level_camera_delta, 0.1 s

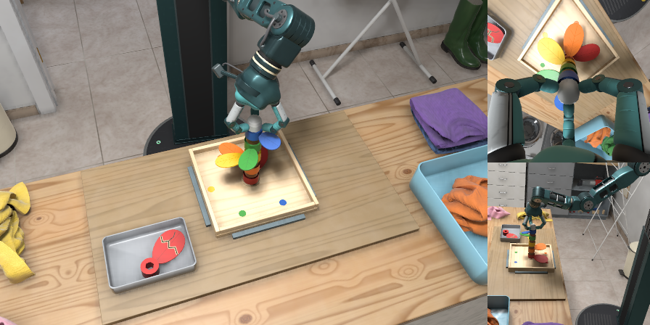R 44 735 683, 0 100 1, 85 0 53, 34, tips 0 -26 136, 22 13 136, -21 12 136. Camera 966, 2 78 62, 100 -3 0

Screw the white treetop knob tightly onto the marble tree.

R499500500500440500499t500500500i500500500m500500500
